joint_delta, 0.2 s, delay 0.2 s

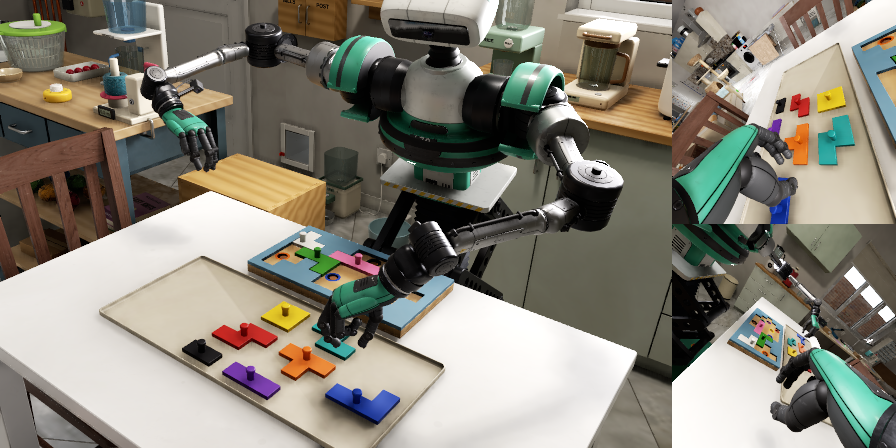R joints 66 102 -62 94 150 -82 -94, 384 -426 163, 5 27 -96, 18 95 27, 26, tips 15 26 124, 23 67 125, 7 67 125, -9 40 66, -21 39 59. L joints 89 40 -80 71 105 -56 -41, 643 132 81, 2 -6 -100, -45 89 -6, 26, tips 15 -26 125, 24 -67 125, 6 -68 126, -10 -40 66, -22 -39 59. Torso joints 174. Base. Camera 1394 571 737, -75 -47 -46, -55 84 3

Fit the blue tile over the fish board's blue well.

R499499499499500500499501t500500500i500500500m500500500r500500500l501500500 L503477473397465568579499t500500500r500500500l500500500 B500500500
